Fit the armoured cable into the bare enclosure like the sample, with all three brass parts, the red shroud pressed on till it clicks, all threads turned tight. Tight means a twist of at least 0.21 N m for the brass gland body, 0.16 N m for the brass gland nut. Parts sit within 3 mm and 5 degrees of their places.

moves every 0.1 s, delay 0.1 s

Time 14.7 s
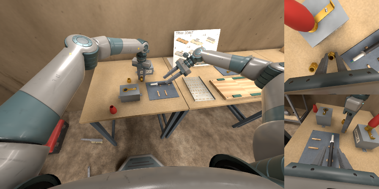C551 R548621385430571491488500599046e635557316 L504630398500600500593500463029e448542336

L499499498500500500490
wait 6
L498499498
L497499498
hold
hold
hold
hold
L498484497501497500500
L496468493501493500500e494477498
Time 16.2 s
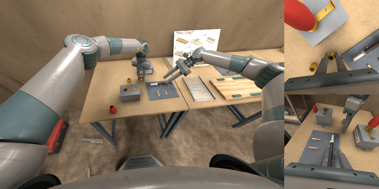C551 R548621385430571492488500599046e635557316 L503630397500600500593500463029e447541336

L491455485501481500500e483463496
L484451475500469500500e474457494
L478461467499458500500e467457491
L475471462499451499500
L474482459499448499500
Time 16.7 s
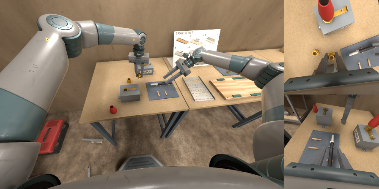C551 R548621385430571491488500599046e635557316 L498614389500600501600500503029e436524333

L474487458499446499500
L473490458499446500500
L473490458499446500500
L474490458499446500500
L473491459499446500500e481465481
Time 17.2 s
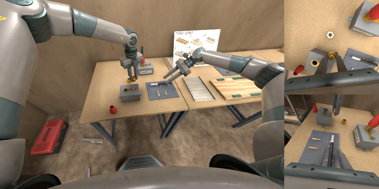C551 R548621385430571491488500599046e635558316 L488610373500600501573499569029e423510327

L474491459499446500500
L475492460499448500500
L478494465499454500500
L481498471499462500500
L487503480500474500500
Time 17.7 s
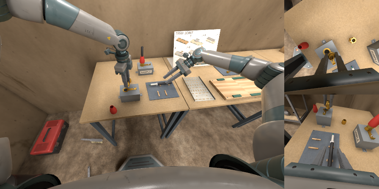C551 R548621385430571491488500599046e635558316 L478608360500600500514500599029e417496319

L492508488500485500500
L496507494
L498504497
hold
hold
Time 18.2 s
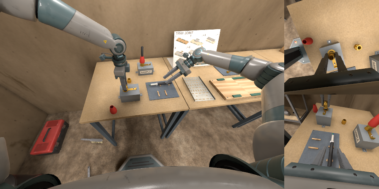C551 R548621385430571491488500599046e635558316 L477610357500600500501500600029e417495318

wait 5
L499499500
hold
hold
hold
hold
L500501498
L500502498
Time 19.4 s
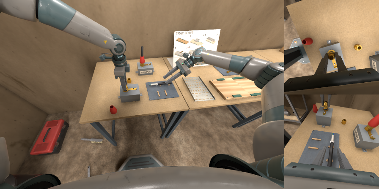C551 R548621385430571491488500599046e635558316 L476611357500600500501500600029e417495318

L499504498
L499505499
L499505499
L499505499
L499505499
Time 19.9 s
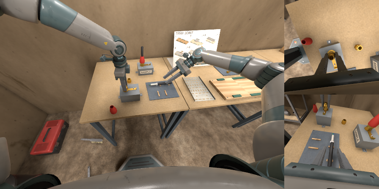C551 R548621385430571491488500599046e635558316 L477613357500600500501500600029e417496319

L499504498
L499502499
hold
hold
L499501499500523500500
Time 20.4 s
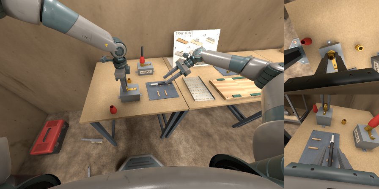C551 R548621385430571492488500599046e635558316 L476614357500600500501500600029e417497320

L500501499500546500500e481528509
L500501499500566500500
R499499499 L499501499500573500500
L499500499500576500500
L500500499500577500500
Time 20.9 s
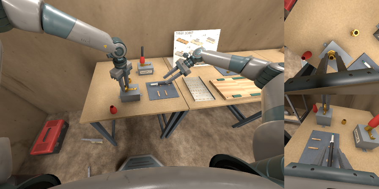C551 R548621385430571491488500599046e635558316 L477614357500600500563500578029e411504321

L500500499500577500500
L500500499500577500500
L500500499500577500500
L500499499500577500500e493519504
L500499499500577500500
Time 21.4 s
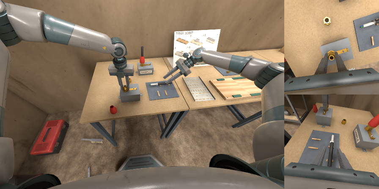C551 R548621385430571492488500599046e635558316 L477614357500600500597500476029e405514323

L500499499500577500500
L500499499500577500500e495517504
L500499499500577500500
L500499499500577500500
L500499499500577500500e497515503
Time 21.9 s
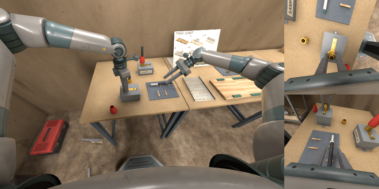C551 R548621385430571492488500599046e635558316 L477614357500600500528500404029e402520324

L500499499500577500500
L500499499500577500500
L500499499500577500500e497513502
L500499499500577500500
L500499499500577500500
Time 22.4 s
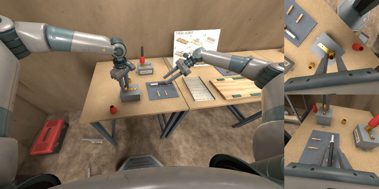C551 R548621385430571491488500599046e635558316 L477614357500600500431500428029e401525325

L500499499500577500500e498512502
L500499499500577500500
L499499499500577500500e498509501
L499499499500576500500
L499499499500573500500
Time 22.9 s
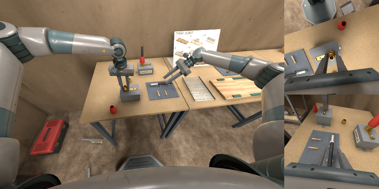C551 R548621385430571492488500599046e635558316 L477614357500600500403500523029e399529325

L499499499500553500500
L500499499500531500515
L500499499500513500500
hold
hold
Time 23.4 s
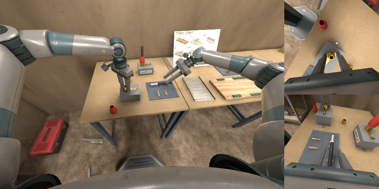C551 R548621385430571492488500599046e635558316 L477614357500600500424500565044e399531326

L499500498500496500500
L499500498500477500500e502495500
L499500499500456500500
L499499499500439500500
L499498499500430500500
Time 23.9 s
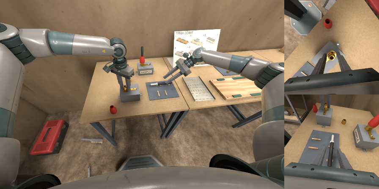C551 R548621385430571491488500599046e635557316 L477614357500600500406500534044e399529326

L499499499500427500500e503492500
L499499499501426500500
L499499499501426500500
L499499499501426500500
L499499499500426499500e503491499
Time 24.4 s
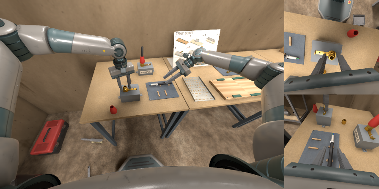C551 R548621385430571491488500599046e635558316 L477614357499600500420500440044e400526325

L499499499500426499500
L499499499500426499500
L499499499500425500500
L499499499500425500500e505489499
L499499499500426500500
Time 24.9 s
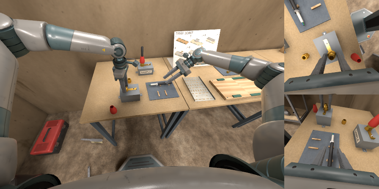C551 R548621385430571491488500599046e635558316 L477614357500600500509500400044e402522325

L499499499500426500500
L500499498500426500500e507487499
L499499498501426500500
L499499499501426500500
L499499499501426500500e509485498
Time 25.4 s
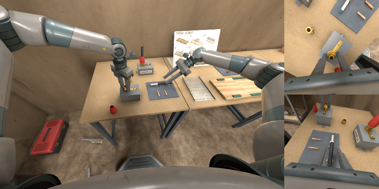C551 R548621385430571491488500599046e635558316 L477614357500600500583500445044e404517324

L499499499500426500500
L499499499500426500500
L500499499500425500500
L499499499500425500500e512483498
L499499499500426500500
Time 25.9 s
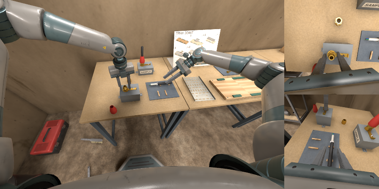C551 R548621385430571491488500599046e635557316 L477614357500600500586500550044e408509323

L499499499500426500500
L499499498500430500500
L499499499501448500500
L499499499500470500500
hold
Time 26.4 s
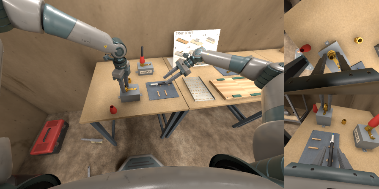C551 R548621385430571491488500599046e635558316 L477614357500600500522500598044e412503321

L499499499500496500500
hold
hold
hold
L499499498500500500460
L499499499500500500460
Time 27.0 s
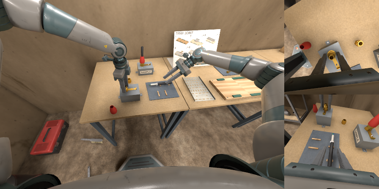C551 R548621385430571491488500599046e635558316 L477614357500600500518500598044e412503321

L499499499500500500464
hold
L499499499500504500500
L499499499500522500500
L499499499500544500500
